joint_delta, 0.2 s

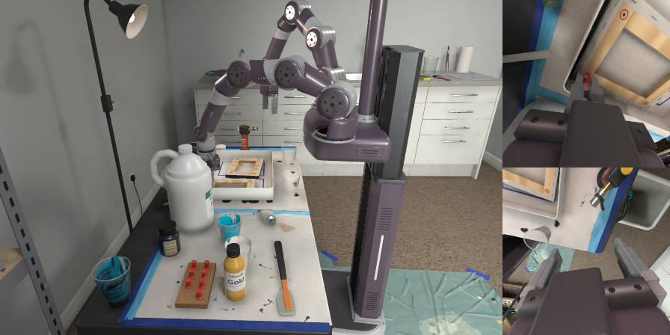R joints 44 21 20 107 0 32 -75, 321 -439 240, 1 -1 -100, 52 -86 1, 94. L joints -16 62 19 69 0 30 -51, 511 61 54, 1 0 -100, -92 -39 -1, 13. Torso joints 762. Base. Camera 151 1191 648, 15 -90 -41, -99 -15 -2

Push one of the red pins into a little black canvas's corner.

L499511498491500500501487
